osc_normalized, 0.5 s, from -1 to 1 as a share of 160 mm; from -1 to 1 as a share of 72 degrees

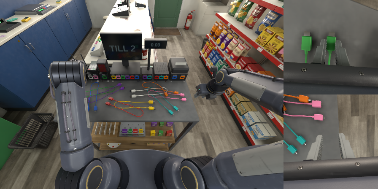R 430 -331 1010, 34 0 -94, 0 -100 0, 31. L 554 445 898, -8 34 -94, 97 24 0, 17. Base. Head 0 52. Camera 49 0 1505, 62 0 -79, 0 -100 0

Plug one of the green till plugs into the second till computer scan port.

[-0.001, 0.002, 0.001, 0.000, 0.000, 0.000, 0.44, 0.066, -0.323, 0.382, -0.001, -0.001, -0.255, 1.00, 0.000, 0.000, 0.000, 0.000, 0.000]
